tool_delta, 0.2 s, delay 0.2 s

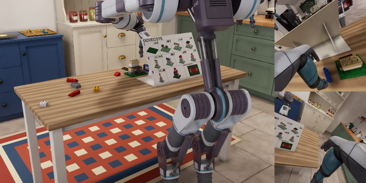R 652 243 1798, 0 100 0, -26 0 97, 119, tips 21 -14 152, 30 130 154, 6 130 155. L 73 490 1988, 1 100 -2, -77 2 64, 55, tips 22 -7 153, 21 -110 154, 9 -55 93. Base. Camera 594, 0 35 94, 100 0 0

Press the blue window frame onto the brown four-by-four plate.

R500500500500500500500 L497500521500499499501t500500500i500500500m500500500 B500500500
